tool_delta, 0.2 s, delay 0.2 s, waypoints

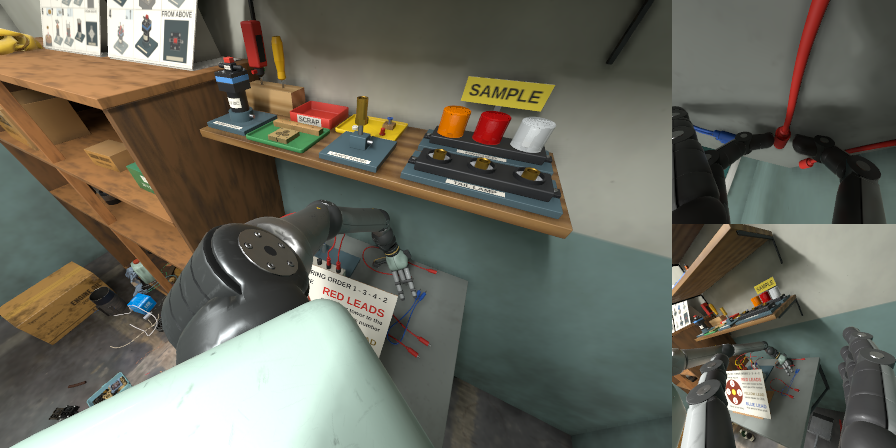R 418 235 -106, 3 7 100, 94 34 -5, 126, tips 0 -75 145, 23 74 147, 0 74 147, -23 74 147. L 285 806 551, 52 83 -21, 19 13 97, 18, tips 0 18 128, 23 -102 130, 0 -18 131, -23 -102 129. Base. Head 61 43. Camera 810, 0 68 73, 100 0 0

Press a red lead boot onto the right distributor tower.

R500500501t500500500 L497496506506501508493t500496501i500499499m500505498r500500501 B500500500 E499500
